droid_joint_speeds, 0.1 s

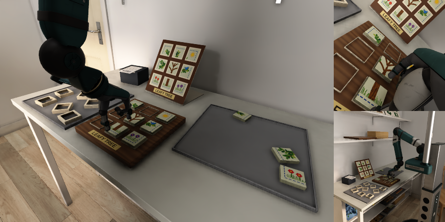R joints -4 56 140 -53 2, 410 42 63, 0 2 -100, 100 5 0, 42, tips 15 8 124, 15 86 125, 7 43 73. Torso joints 782. Camera 172 -353 351, 66 57 -50, 66 -75 2

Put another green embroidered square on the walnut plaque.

[0.59, -0.21, -0.25, 0.39, 0.21, 0.57, 0.000, 0.000, 0.000, 0.000, 0.000, 0.000, 0.000, -0.002, 0.015, 0.000]
